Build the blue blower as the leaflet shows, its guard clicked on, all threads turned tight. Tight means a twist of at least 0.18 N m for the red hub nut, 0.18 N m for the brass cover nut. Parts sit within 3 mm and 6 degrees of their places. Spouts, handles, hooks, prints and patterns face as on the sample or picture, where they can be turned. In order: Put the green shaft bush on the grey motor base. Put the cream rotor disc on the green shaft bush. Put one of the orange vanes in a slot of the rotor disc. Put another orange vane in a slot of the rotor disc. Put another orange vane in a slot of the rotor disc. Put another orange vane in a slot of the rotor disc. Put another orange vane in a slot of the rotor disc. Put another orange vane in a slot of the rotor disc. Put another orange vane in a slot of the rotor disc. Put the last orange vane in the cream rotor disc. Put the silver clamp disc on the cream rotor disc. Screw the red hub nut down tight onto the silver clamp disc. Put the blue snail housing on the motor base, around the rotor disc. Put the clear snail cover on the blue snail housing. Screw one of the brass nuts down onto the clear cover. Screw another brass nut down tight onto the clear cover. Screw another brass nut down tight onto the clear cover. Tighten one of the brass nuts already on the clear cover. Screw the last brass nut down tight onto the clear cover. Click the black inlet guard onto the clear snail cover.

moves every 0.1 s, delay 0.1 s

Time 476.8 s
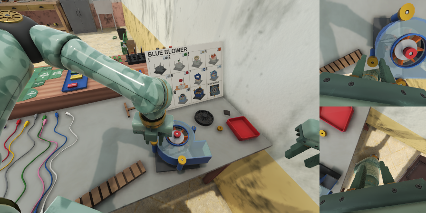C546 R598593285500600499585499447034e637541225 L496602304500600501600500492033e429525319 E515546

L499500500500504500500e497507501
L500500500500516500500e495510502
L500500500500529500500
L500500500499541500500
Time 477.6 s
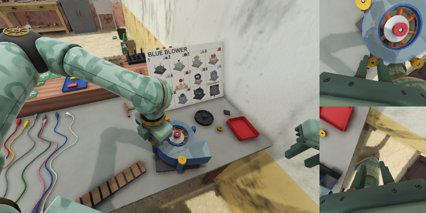C546 R598593285500600499585499447034e637541225 L496602304500600501564501423023e427532320 E515546

L500500500500555500500
L500500500500555500500e497519500
L500500500500555500500
L500500500500554500500
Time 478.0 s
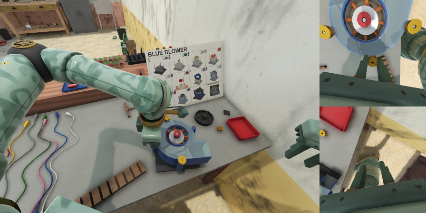C546 R598594285500600499585499447034e637541225 L496603304501600501486501401023e426540321 E515546

L500500500500555500500
L500500500500555500500
L500500500500555500500e500518499
L500500500500555500500
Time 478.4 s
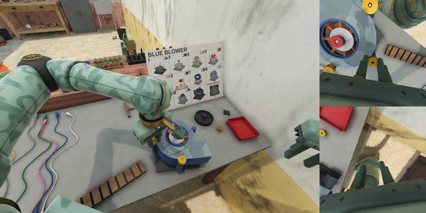C546 R598594285500600499585499447034e637542225 L496603305501600501417501444023e425547320 E515546

L500500500500555500500
L500500500500555500500
L500500500500555500500e502519497
L500500500500555500500
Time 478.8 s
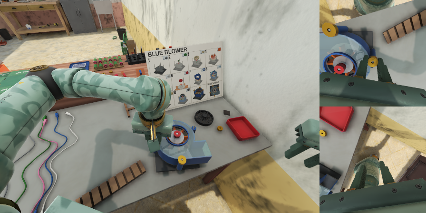C546 R598593285500600499585500447034e637541225 L496603305501600500403501523023e425554320 E515546

L500500500500555500500
L500500500500555500500
L500500500500554500500e503519496
L500500500501547500500
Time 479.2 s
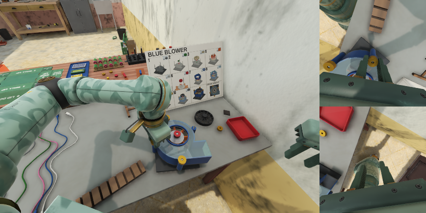C546 R598594285500600499585499447034e637541225 L496603305500600500452500588023e426561318 E515546

L500500500501537500500
L500500500500521500500
hold
hold
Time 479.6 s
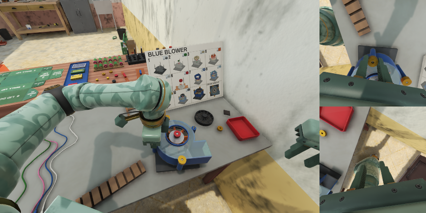C546 R598593285500600499585499447034e637541225 L496603305500600500505500600023e427566317 E515546

hold
L500500500501498500511
L500500500501495500500
L500500499500483500500
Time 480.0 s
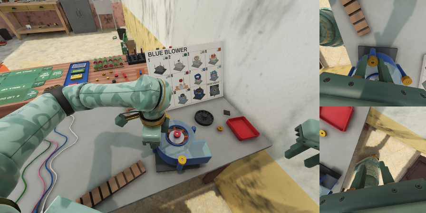C546 R598593285500600499585499447034e637541225 L496603305500600501504499600034e427566317 E515546

L499499499500470500500e498491502
L499499500500458500500
L500500500500450499500
L500500499500446499500e497485503
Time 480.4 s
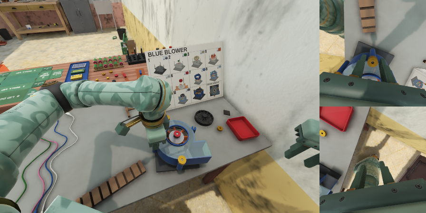C546 R598594285500600499585499447034e637541225 L496603305500600501463499593034e426562318 E515546

L500499499500446500500
L500499500500446500500
L500499500500446500500
L499500499499446500500e499486502
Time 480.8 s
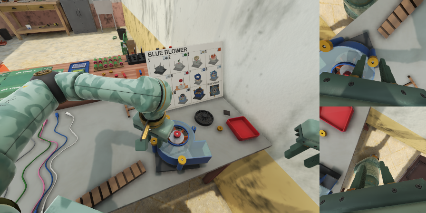C546 R598594285500600499585499447034e637541225 L496603305501600501407500536034e425555319 E515546

L500500499500446500500
L500499500500445500500
L500499500500446500500
L499499499500446500500e500487500
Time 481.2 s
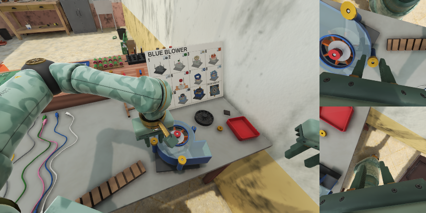C546 R598593285500600499585499447034e637541225 L496603304500600501410501456034e425547320 E515546

L500499499500446500500
L500500500500446500500
L500500500500446500500
L500499499500445500500
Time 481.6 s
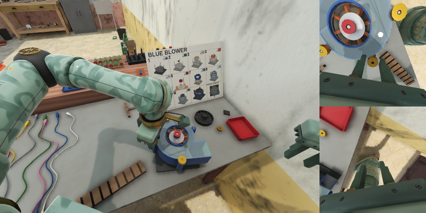C546 R598594286500600499585499447034e637542225 L496603305500600501471501404034e426541321 E515546

L500499499500446499500
L499499500500446499500e500488499
L499499500500446500500
L500500499500445500500
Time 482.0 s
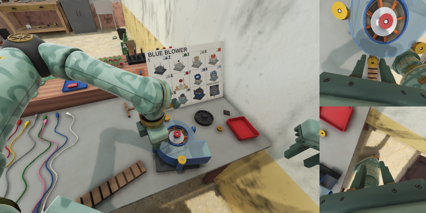C546 R598594285500600499585499447034e637542225 L496603305501600501550501414034e427534320 E515546

L500499499500447500500
L500499499500454500500
L500499500500464500500
L500500500500478500500
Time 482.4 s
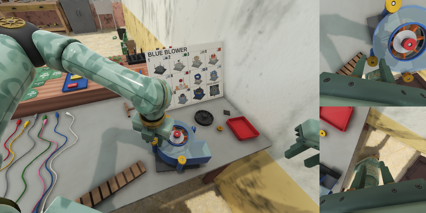C546 R598593285500600499585499447034e637541225 L496603304500600501597500474034e429527320 E515546

L500500500500491500466
hold
L500499499500504499500
L500499499500516500500
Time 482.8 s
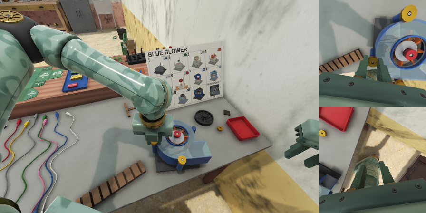C546 R598594285500600499585499447034e637541225 L496603304500600501600500494023e430525319 E515546

L500500499500529500500e496512502
L500500499500541500500
L500500499499550500500
L500500499499554500500
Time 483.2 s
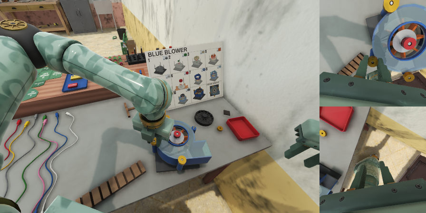C546 R598594285500600499585499447034e637541225 L496603304500600501589500455023e428529320 E515546

L500500500500555500500
L500500500500556500500
L500500500500555500500e497519501
L500500500500554500500
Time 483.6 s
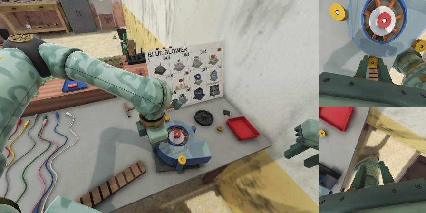C546 R598594285500600499585499447034e637541225 L496603304501600501527501404023e427536320 E515546

L500500500500555500500
L500500500500554500500
L500500500500554500500
L500500500500555500500e499518499
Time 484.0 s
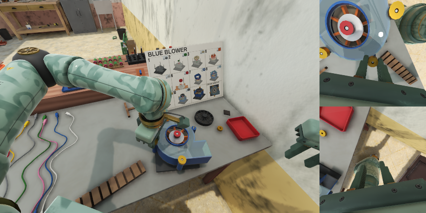C546 R598593285500600499585499447034e637541225 L496603304501600501448501415023e426543321 E515546

L500500500500555500500
L500500500500556500500
L500500500500556500500
L500500500500555500500e501518497
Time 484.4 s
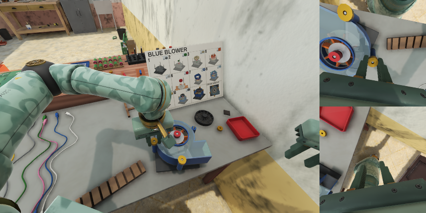C546 R598593285500600499585499447034e637541225 L496603304501600501402501482023e425550320 E515546

L500500500500554500500
L500500500500554500500
L500500500500555500500e502519497
L500500500500555500500
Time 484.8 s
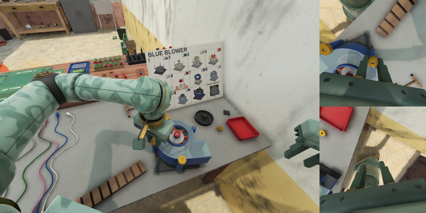C546 R598594286500600499585499447034e637542225 L496603305501600500420500560023e425558319 E515546

L500500500500554500500
L500500500500547500500
L500500500500538500500e503514496
L500500500500522500500
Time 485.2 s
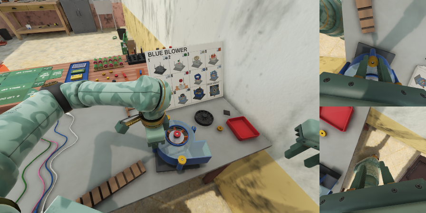C546 R598594285500600499585499447034e637541225 L496603305500600500486500599023e426564318 E515546

hold
hold
L500500500500498500511
L500500500500495500500
